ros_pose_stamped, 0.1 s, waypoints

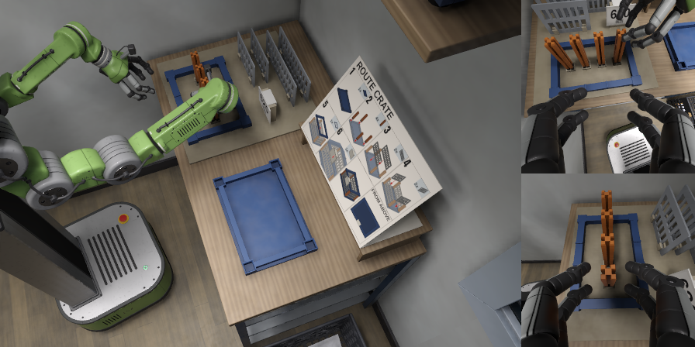R 607 6 157, 11 63 -77, 99 -17 0, 47, tips 18 -31 147, 18 32 147, -18 32 147, -18 -32 147. L 445 115 203, 53 -19 -83, -34 -94 0, 59, tips 18 37 147, 18 -37 147, -18 -37 147, -18 37 147. Base. Camera 328 -838 1268, 22 42 -88, 87 -49 -2
right_pose: {position: {x: 0.6071, y: 0.0062, z: 0.1573}, orientation: {x: -0.718, y: -0.606, z: -0.260, w: 0.221}}
right_gripper: {position: 0.0469}
right_thumb: {thumb_x: 0.0184, thumb_y: -0.0311, thumb_z: 0.1467}
right_index: {index_x: 0.0184, index_y: 0.0318, index_z: 0.1467}
right_middle: {middle_x: -0.0184, middle_y: 0.0318, middle_z: 0.1467}
right_ring: {ring_x: -0.0184, ring_y: -0.0322, ring_z: 0.1467}
left_pose: {position: {x: 0.4448, y: 0.1150, z: 0.2027}, orientation: {x: 0.942, y: -0.165, z: 0.289, w: 0.050}}
left_gripper: {position: 0.0586}
left_thumb: {thumb_x: 0.0184, thumb_y: 0.0373, thumb_z: 0.1466}
left_index: {index_x: 0.0184, index_y: -0.0373, index_z: 0.1467}
left_middle: {middle_x: -0.0184, middle_y: -0.0373, middle_z: 0.1467}
left_ring: {ring_x: -0.0184, ring_y: 0.0374, ring_z: 0.1467}
base: {forward: 0.0000, left: 0.0000, turn_left: 0.000}

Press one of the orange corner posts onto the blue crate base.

right_pose: {position: {x: 0.6067, y: 0.0049, z: 0.1346}, orientation: {x: -0.720, y: -0.602, z: -0.264, w: 0.224}}
right_gripper: {position: 0.0256}
right_thumb: {thumb_x: 0.0184, thumb_y: -0.0191, thumb_z: 0.1467}
right_index: {index_x: 0.0184, index_y: 0.0198, index_z: 0.1467}
right_middle: {middle_x: -0.0184, middle_y: 0.0198, middle_z: 0.1467}
right_ring: {ring_x: -0.0184, ring_y: -0.0202, ring_z: 0.1467}
left_pose: {position: {x: 0.4452, y: 0.1154, z: 0.2032}, orientation: {x: 0.941, y: -0.168, z: 0.290, w: 0.049}}
left_gripper: {position: 0.0590}
left_thumb: {thumb_x: 0.0184, thumb_y: 0.0368, thumb_z: 0.1470}
left_index: {index_x: 0.0184, index_y: -0.0375, index_z: 0.1468}
left_middle: {middle_x: -0.0184, middle_y: -0.0375, middle_z: 0.1468}
left_ring: {ring_x: -0.0184, ring_y: 0.0377, ring_z: 0.1468}
base: {forward: 0.0003, left: 0.0006, turn_left: 0.000}
